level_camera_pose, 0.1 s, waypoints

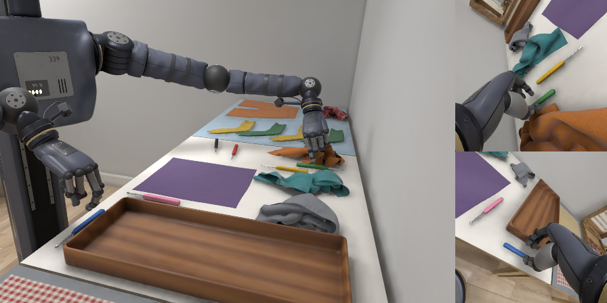R -285 343 614, 4 100 -1, 96 -4 -28, 22, tips 15 28 124, 24 65 125, 7 65 126, -10 40 66, -22 39 59. L 278 361 974, 24 97 -5, 23 0 97, 11, tips 15 -28 125, 15 -65 126, 6 -43 74, -10 -40 66, -22 -39 60. Base. Camera 401, 1 34 94, 100 -4 0
R429586403504600499596496472022t500500500i500500500m500500500r500500500l500500500 L570590493524597495523500597011t500500500i500500500m500500500r500500500l500500500 B500500500

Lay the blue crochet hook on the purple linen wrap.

R429586404504600499596496472022t500499500m500500499r500500501l500500501 L570591494524597495522500597011
